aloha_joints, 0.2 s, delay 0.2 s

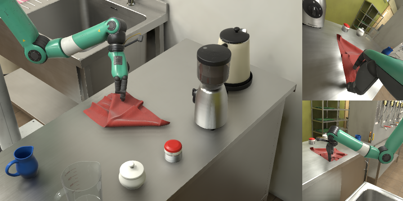R joints -35 18 97 -39 -106 69, 603 216 922, 1 -1 -100, 67 -74 1, 32, tips 21 24 153, 21 99 152, 8 54 92. Camera 1729 -768 2027, -55 56 -61, 73 68 -4
[-0.614, 0.314, 1.701, -0.683, -1.848, 1.201, 0.27, 0.021, 0.024, 0.153, 0.021, 0.099, 0.152, 0.008, 0.054, 0.092]

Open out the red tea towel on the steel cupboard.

[-0.614, 0.332, 1.738, -0.694, -1.890, 1.164, 0.01, 0.023, 0.037, 0.151, 0.023, 0.085, 0.153, 0.008, 0.054, 0.091]
